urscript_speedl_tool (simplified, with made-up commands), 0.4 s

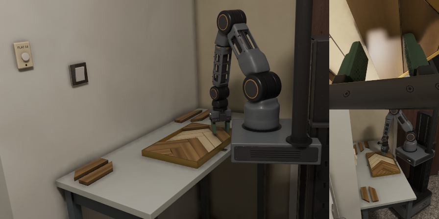R 236 561 1577, 0 100 0, 99 0 16, 55. Base. Camera 602, -2 27 96, 100 7 0

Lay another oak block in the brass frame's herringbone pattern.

speedl(in_tool([0.050, 0.016, -0.040, 0.00, 0.00, 0.12]), a=5)
rq_move(97)
set_base([0.000, 0.000, 0.000])
